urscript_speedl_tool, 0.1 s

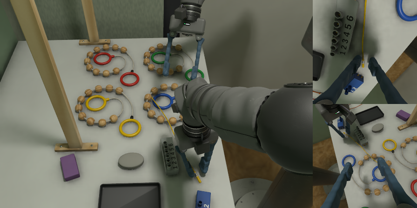R 66 615 658, -15 74 -65, -97 0 23, 66. L 105 734 408, 9 99 -12, 95 -5 29, 20. Camera 1502, 0 75 66, 100 1 0

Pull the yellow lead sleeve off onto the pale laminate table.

speedl(in_tool([0.000, 0.000, 0.000, 0.00, 0.00, 0.00]), a=5) # right
rq_move(120) # right
speedl(in_tool([-0.032, 0.011, -0.117, 0.05, 0.42, -0.12]), a=5) # left
rq_move(214) # left
